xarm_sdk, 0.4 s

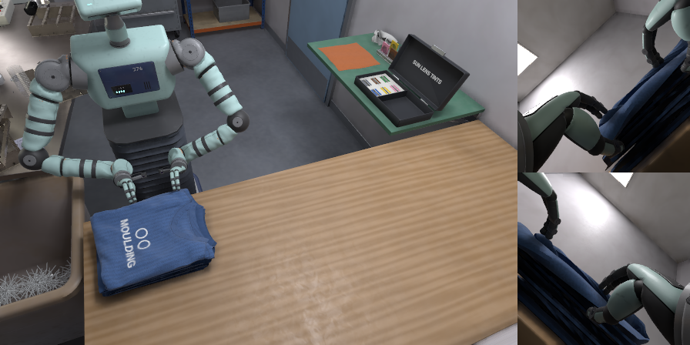R 451 -88 69, 93 13 -34, 34 5 94, 35, tips 13 16 104, 17 63 105, 4 63 106. L 446 61 62, 93 -13 -34, -34 5 -94, 52, tips 13 -7 104, 18 -72 106, 3 -72 106. Base. Camera 1205 66 985, -61 25 -75, 35 94 3
right.set_servo_cartesian([451.5, -88.1, 69.0, 110.2, -0.1, 98.1])
right.set_gripper_position(369)
right.move_thumb(13.0, 15.8, 104.5)
right.move_index(17.4, 63.4, 105.3)
right.move_middle(3.7, 63.3, 105.6)
left.set_servo_cartesian([445.6, 60.7, 62.4, -109.9, 0.0, -97.8])
left.set_gripper_position(553)
left.move_thumb(12.7, -6.9, 104.4)
left.move_index(17.8, -71.7, 105.6)
left.move_middle(3.2, -72.1, 105.7)
base.move(0.0, 0.0, 0.0)

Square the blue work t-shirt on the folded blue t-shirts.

right.set_servo_cartesian([454.9, -88.1, 68.9, 109.9, 0.2, 98.1])
right.set_gripper_position(371)
right.move_thumb(13.1, 15.5, 104.5)
right.move_index(17.4, 62.7, 105.4)
right.move_middle(3.7, 63.7, 105.4)
left.set_servo_cartesian([448.8, 60.4, 61.8, -110.0, 0.0, -97.8])
left.set_gripper_position(556)
left.move_thumb(12.8, -6.6, 104.4)
left.move_index(17.7, -71.9, 105.6)
left.move_middle(3.2, -72.4, 105.8)
base.move(0.1, 0.0, 0.0)
